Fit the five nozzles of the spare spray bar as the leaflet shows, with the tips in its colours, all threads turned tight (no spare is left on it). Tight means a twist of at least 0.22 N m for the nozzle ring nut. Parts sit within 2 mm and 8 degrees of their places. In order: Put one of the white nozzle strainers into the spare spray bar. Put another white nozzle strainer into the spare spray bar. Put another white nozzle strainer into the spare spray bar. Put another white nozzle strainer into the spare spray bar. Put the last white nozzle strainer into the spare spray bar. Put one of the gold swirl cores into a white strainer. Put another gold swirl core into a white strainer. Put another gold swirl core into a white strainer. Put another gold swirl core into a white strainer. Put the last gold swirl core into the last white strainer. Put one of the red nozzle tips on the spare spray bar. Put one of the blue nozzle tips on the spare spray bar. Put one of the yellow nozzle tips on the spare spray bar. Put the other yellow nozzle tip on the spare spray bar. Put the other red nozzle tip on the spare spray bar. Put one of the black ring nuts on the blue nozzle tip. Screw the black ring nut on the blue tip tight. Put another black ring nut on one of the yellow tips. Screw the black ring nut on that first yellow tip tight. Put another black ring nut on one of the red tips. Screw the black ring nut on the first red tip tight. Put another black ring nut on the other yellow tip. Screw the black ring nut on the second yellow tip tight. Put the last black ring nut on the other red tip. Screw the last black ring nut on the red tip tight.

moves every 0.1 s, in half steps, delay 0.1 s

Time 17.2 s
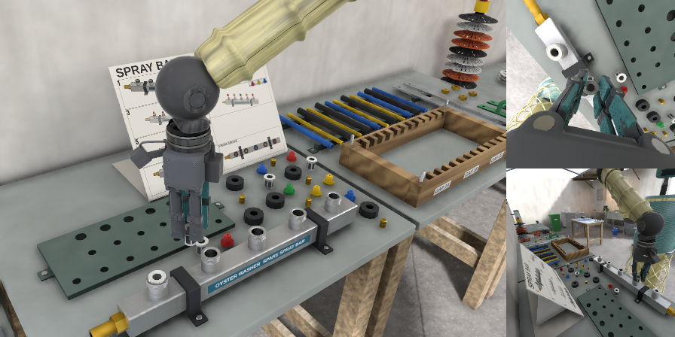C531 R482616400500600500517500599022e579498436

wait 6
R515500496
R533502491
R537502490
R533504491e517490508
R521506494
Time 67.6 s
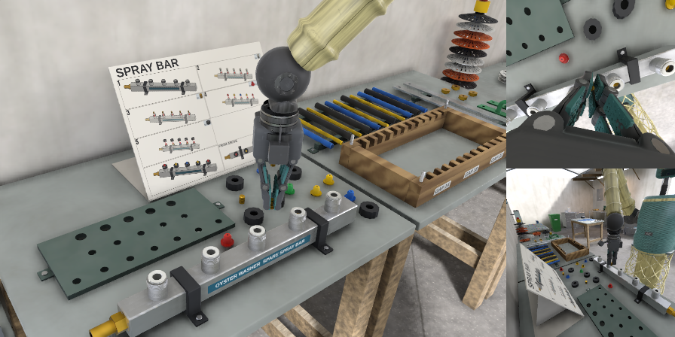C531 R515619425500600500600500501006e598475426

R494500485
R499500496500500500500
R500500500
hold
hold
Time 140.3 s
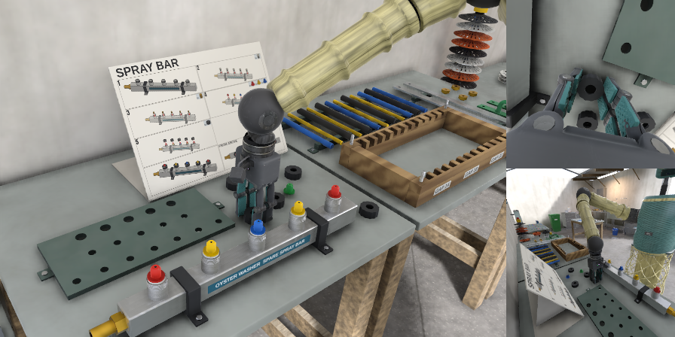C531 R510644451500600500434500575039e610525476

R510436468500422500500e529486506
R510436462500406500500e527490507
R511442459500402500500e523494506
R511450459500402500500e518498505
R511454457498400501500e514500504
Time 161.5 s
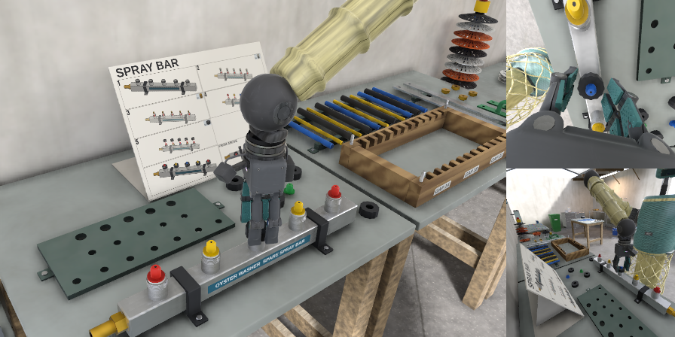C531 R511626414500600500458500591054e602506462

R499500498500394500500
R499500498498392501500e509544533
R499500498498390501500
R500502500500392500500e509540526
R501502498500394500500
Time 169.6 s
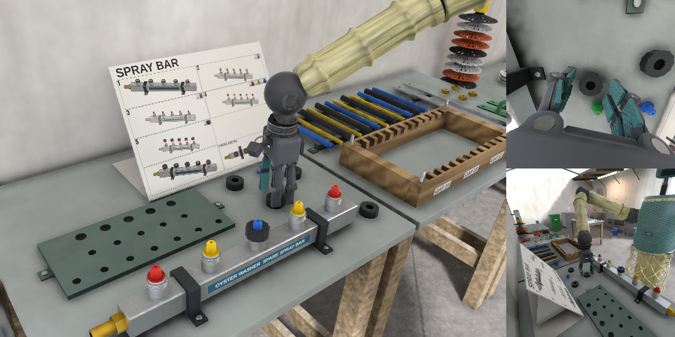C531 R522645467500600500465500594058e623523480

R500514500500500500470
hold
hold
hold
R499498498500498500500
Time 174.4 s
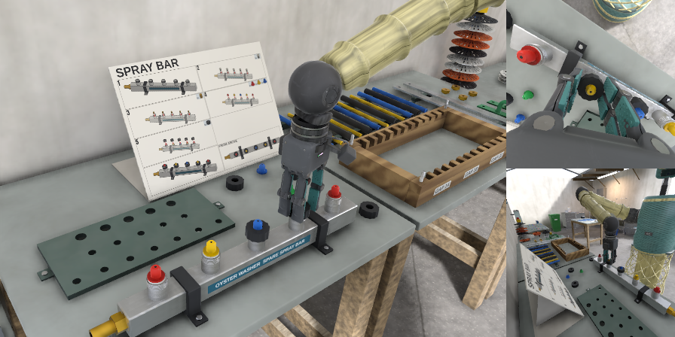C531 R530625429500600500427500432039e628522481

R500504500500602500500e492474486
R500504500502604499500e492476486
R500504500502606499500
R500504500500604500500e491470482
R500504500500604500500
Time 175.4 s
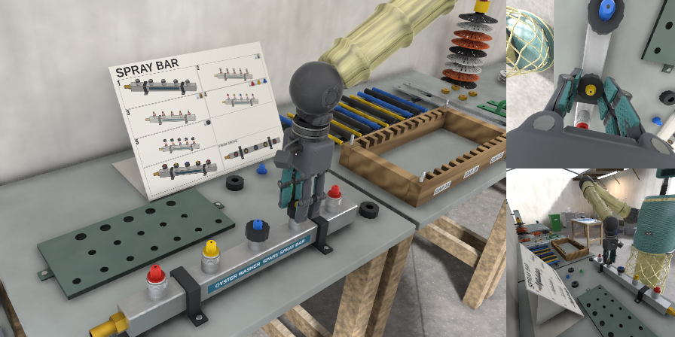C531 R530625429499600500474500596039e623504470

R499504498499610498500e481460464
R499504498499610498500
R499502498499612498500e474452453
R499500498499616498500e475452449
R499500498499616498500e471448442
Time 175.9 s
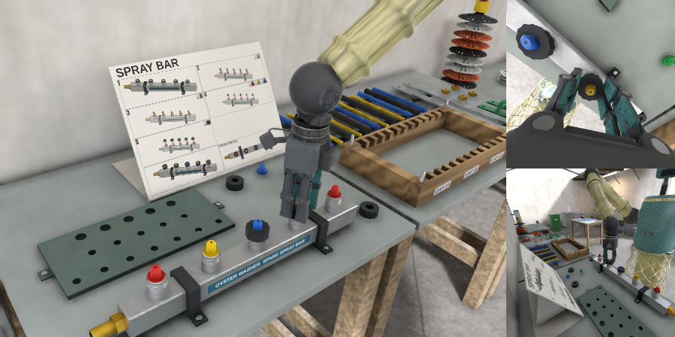C531 R530625429499600500563500577039e618491458

R499498498499618498500e467446434
R499496498499620498500e467446428
R499494498499620498500e466450422
R499494498499618498500e465452419
R499492496501618498500e462456415
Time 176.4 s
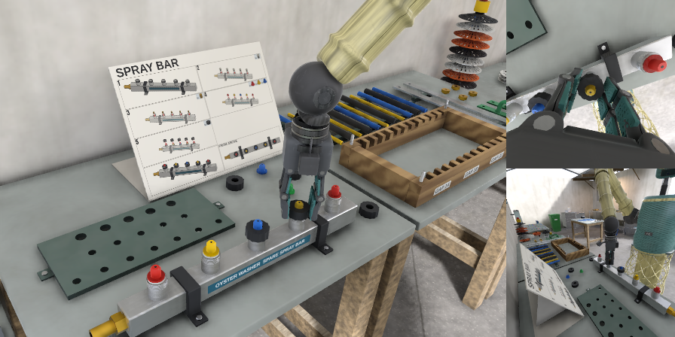C531 R530625430499600500597501477039e609477438

R499492498501618498500e461462413
R499492498499600498500e467470426
R498492499499554498500e482484459
R499492498499518498500e497494488
Re504498501
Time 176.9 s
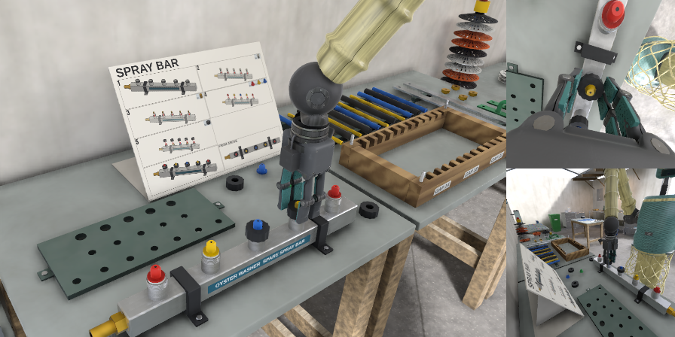C531 R530625430500600500560500420039e601471423

hold
R499492498499498498514
hold
hold
R500500500500500500500
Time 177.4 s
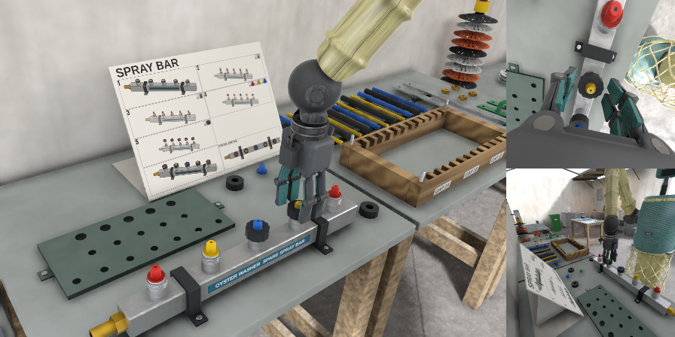C531 R530624429500600500560500420054e602471423

R500502500500482500500
R502504499500436500500e520518550
R504506501500400500500
R503506503498386501500e539540589
R500502500498384501500e542548590
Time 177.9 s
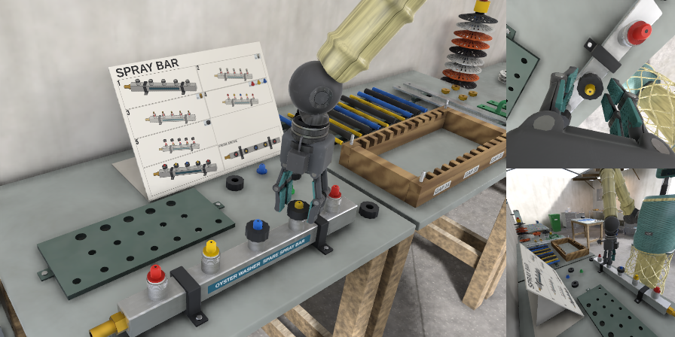C531 R530625430500600500599500483054e608476437

R498500499500386500500e540550584
R499498498500386500500
R500500500500386500500e533552572
R500500500500386500500
R500502500498384501500e527556561
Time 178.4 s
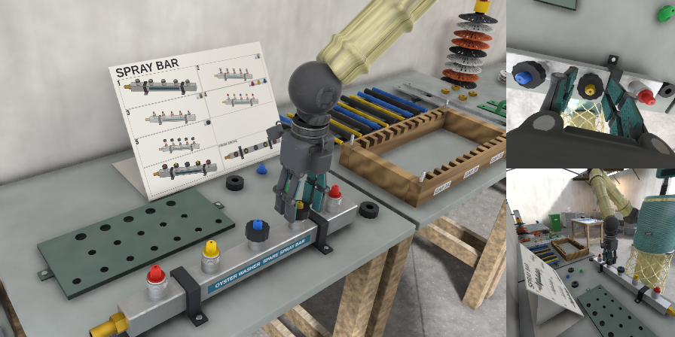C531 R530625430500600500570500572054e617490457

R499500498498384501500e526558557
R499500498500388500500e522554550
R499500498500390500500
R499500498500390500500e517544537
R499500498498392501500
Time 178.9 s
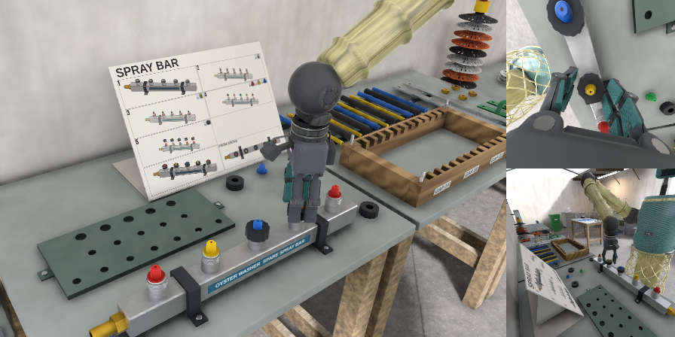C531 R530625429500600500471500596054e623504470

R500500500498392501500e515542531
R500500500500394500500
R499500498500396500500e511538524
R499500498500394500500
R500502500500394500500e510536522
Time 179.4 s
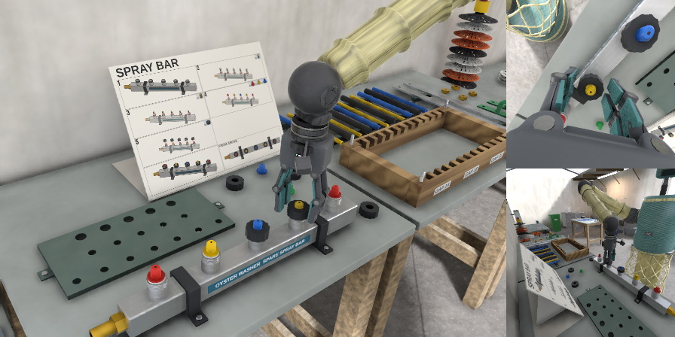C531 R530625429500600500404500528054e626514477

R500500500498394501500
R499500498498394501500e507532519
R499500498500394500500
R500500500500394500500e506530515
R500500500500396500500
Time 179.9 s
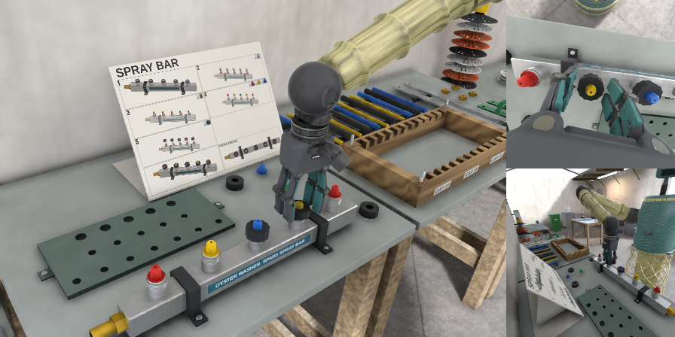C531 R530625429500600500425500434054e628522481

R500500500498406501474e505526511
R499500498500442500500
R499500498
hold
R500500500500510500500
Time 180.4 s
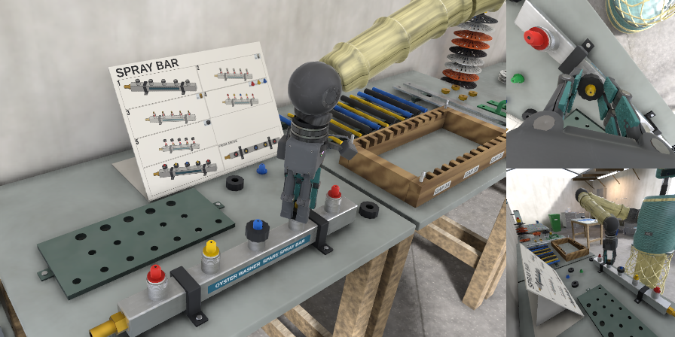C531 R530625429500600500461500408039e629525483

R500500500500548500500e499492496
R500500500500586500500
R500500500500602500500e495476489
R500500500502604499500
R500500500502604499500e494472485
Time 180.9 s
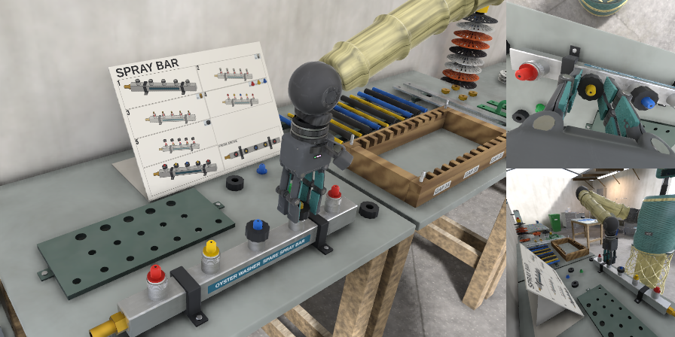C531 R530625429500600500410500457039e628520480

R500500500502604499500
R500500500502604499500e491470484
R500500500502604499500
R500500500502604499500e490466478
R500500500501604498500
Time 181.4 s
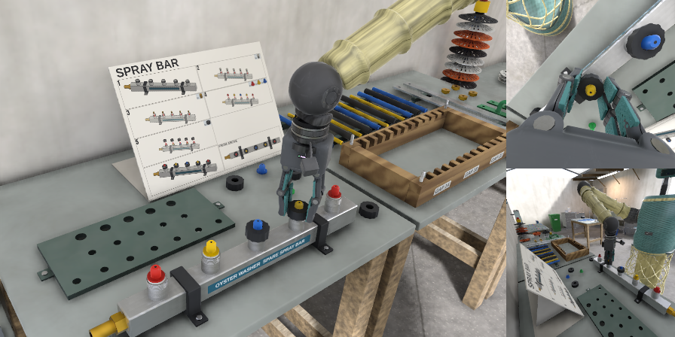C531 R530625429500600500414500551039e626512476

R500500500499608498500e489462474
R500500500500608500500e486460473
R500500500499608498500e486460471
R500500500499610498500e484458467
R500498500499610498500e483456463
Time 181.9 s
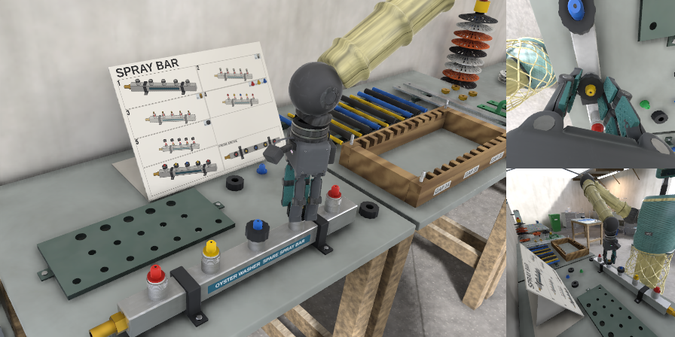C531 R530625429500600500498500600039e622501468

R500498500499610498500e480454460
R500498500499612498500e479452454
R500498500502614499500e477450446
R500498500502616499500
R500498500500616500500e468446432
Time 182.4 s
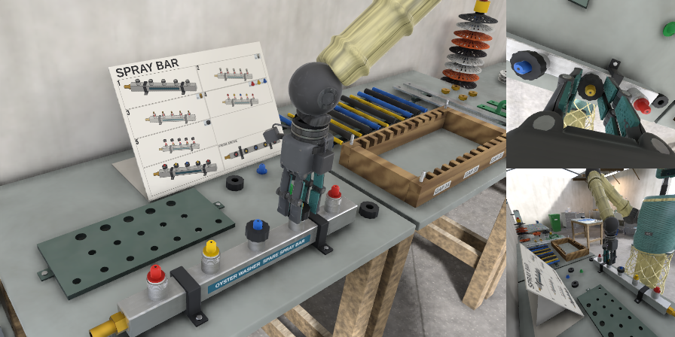C531 R530625430500600500586501551039e616488455

R502498499501620498500e464446425
R502498499501620498500
R502498499501618498500e460452416
R500498500501604498500
R500498500501560498500
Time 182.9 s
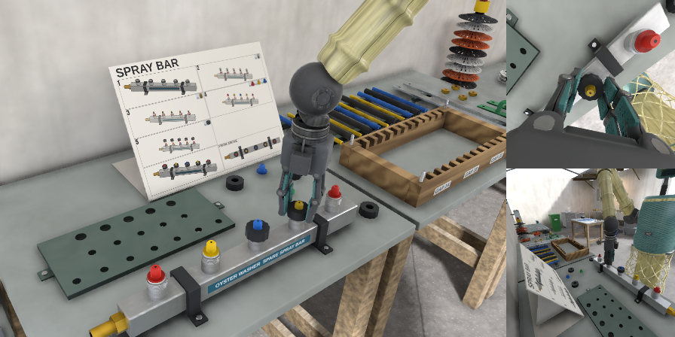C531 R530625430499600500585501448039e607475434

hold
hold
R500498500499500498515
hold
hold
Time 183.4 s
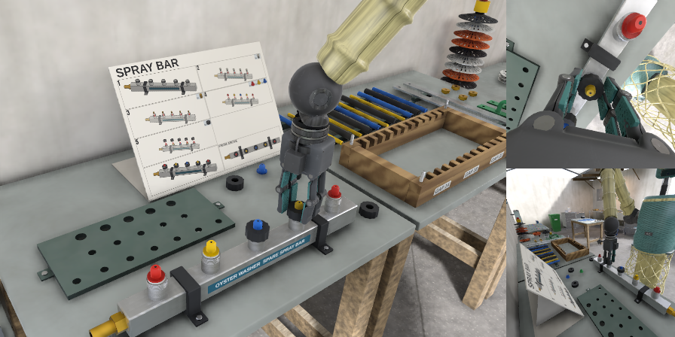C531 R530625430500600500580500440052e605474431

hold
R502500499500498500500
R501500498500466500500e515512531
R499500498500420500500
R501500502498392501500e537542579
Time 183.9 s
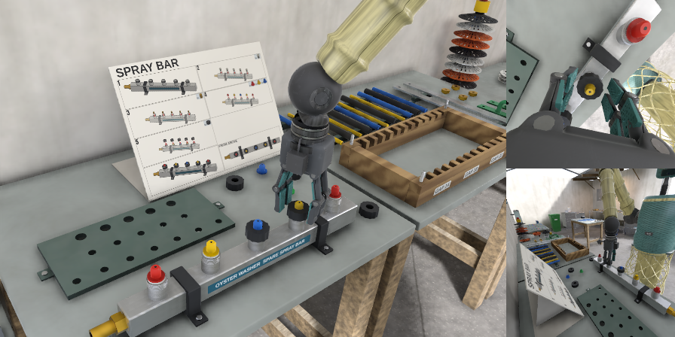C531 R530625429500600500594500466054e608477438

R501502502498388501500e540550582
R500500500500386500500e539552578
R499500498500386500500
R499500498500388500500e530552564
R498500501498388501500
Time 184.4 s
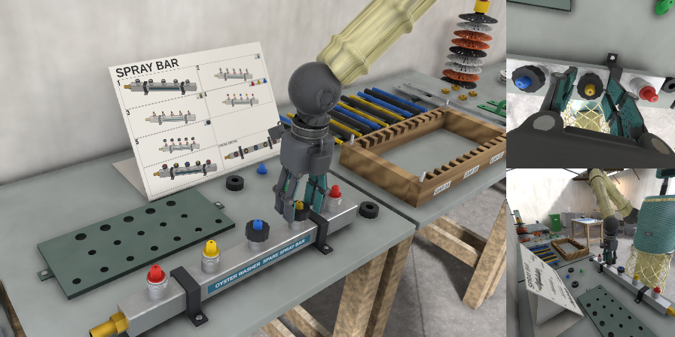C531 R530625429500600500575499566054e618490458

R500500500498388501500e525552553
R499500498500390500500e522550548
R499500498500392500500
R499500498498392501500e517544537
R499500498498392501500e516544535
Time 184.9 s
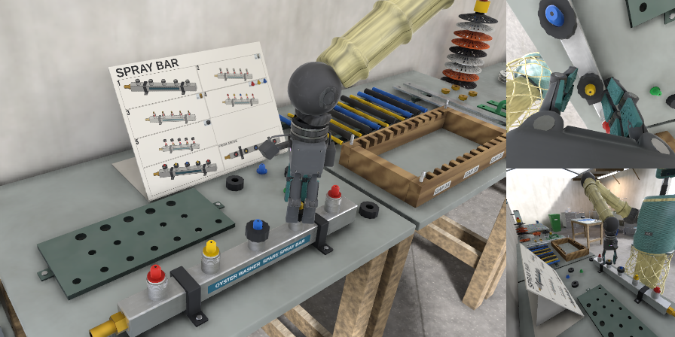C531 R530625429500600500482500598054e623503470

R500502500500390500500
R500500500500392500500e511538526
R499500498500396500500
R499500498499398502500e513536523
R499500498498396501500e511538524
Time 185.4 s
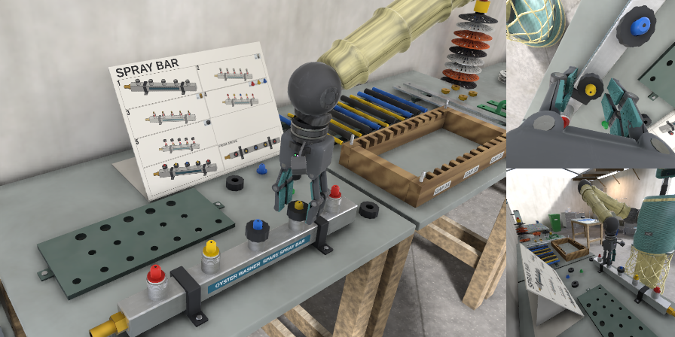C531 R530625429500600500407500537054e626514477

R500500500500396500500
R500500500500396500500e506530515
R499500498500398500500
R500500500500398500500e506530515
R500500500500396500474
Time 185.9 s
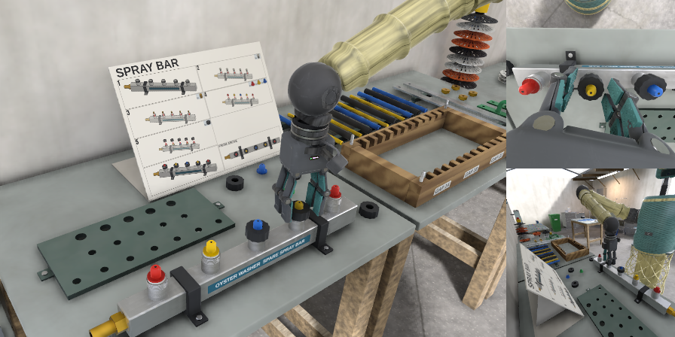C531 R530625429500600500417500444054e628522481

R500502500500424500500
R498498499500466500500
hold
hold
R500500500500528500500e502500501
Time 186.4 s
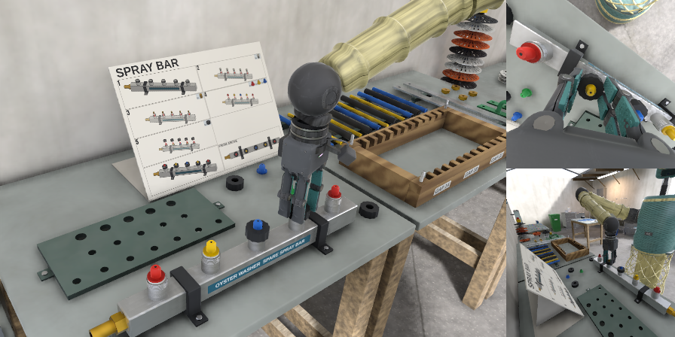C531 R530625429500600500441500419039e628524482

R500500500500570500500
R500500500500596500500e495478489
R500500500500604500500
R499500498500604500500e494474487
R499500498500604500500
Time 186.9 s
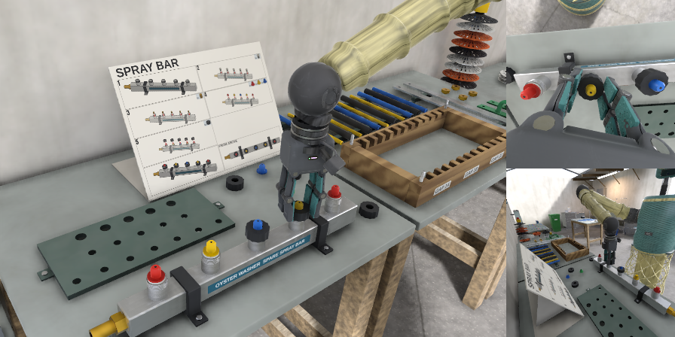C531 R530625430500600500401500489039e627518479

R499500498500604500500e493470483
R499500498502604499500e493470483
R500498500502604499500
R500498500500604500500e489464476
R500498500500606500500
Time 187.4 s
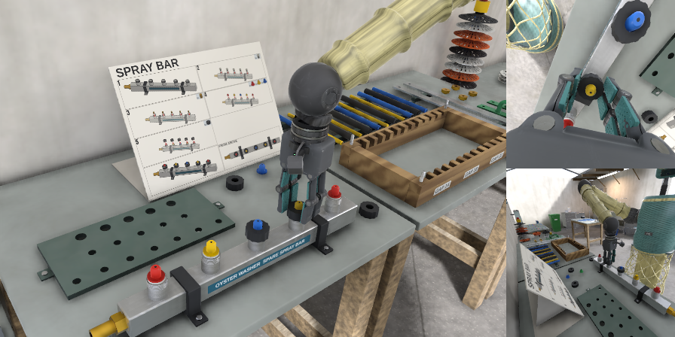C531 R530625430500600500435500576039e625510474

R500498500500608500500e486460471
R500498500501608498500e486462471
R500498500501608498500
R500498500500608500500e483456461
R500498500500608500500
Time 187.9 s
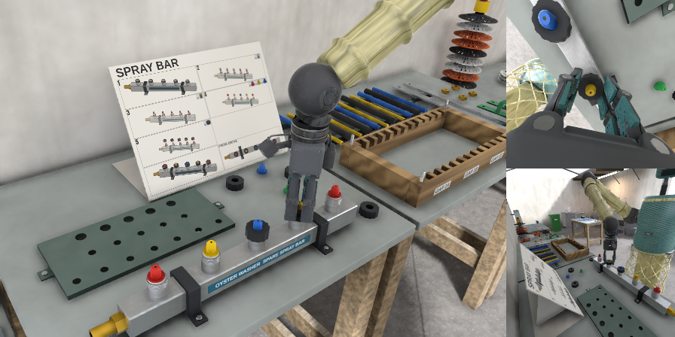C531 R530625429500600500531500595039e621498465

R500498500502610499500e478452452
R500498500502614499500
R500498500501616498500e471446440
R500498500501616498500
R500498500501618498500e464446423
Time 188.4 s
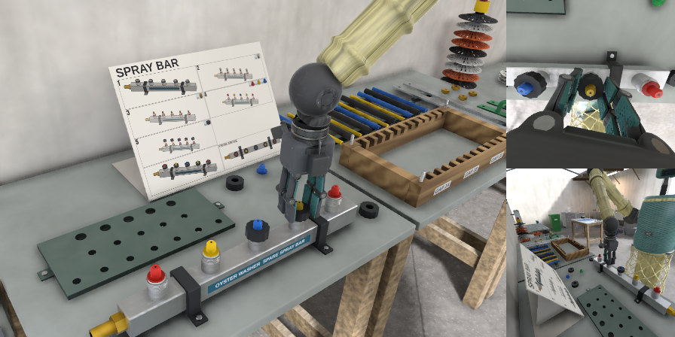C531 R530626429500600499598501519039e614485450

R500498500501620498500
R500498500501620498500e457452414
R500498500501618498500
R500498500501584498500e468472436
R500498500501536498500
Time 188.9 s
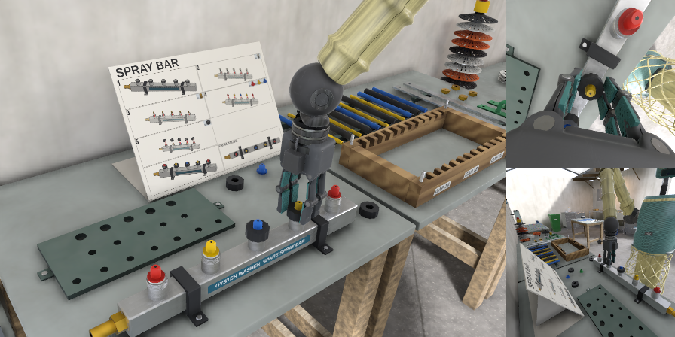C531 R530626430499600500567500426039e604473430

hold
hold
R502498499499500498515
hold
hold
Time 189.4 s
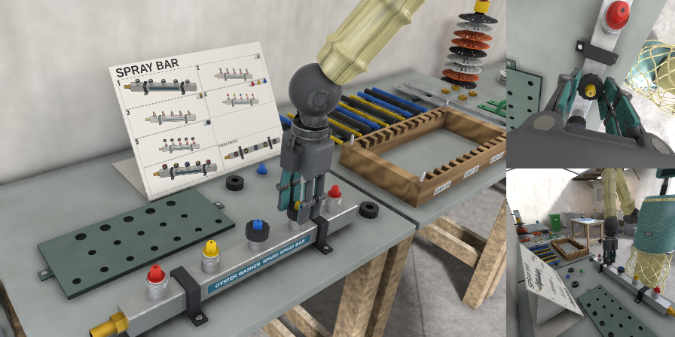C531 R530625430500600500565500424053e604473429

hold
R498500501500486500500
R498500501500442500500e520518542
R500500500500404500500e535532571
R502500499500388500500
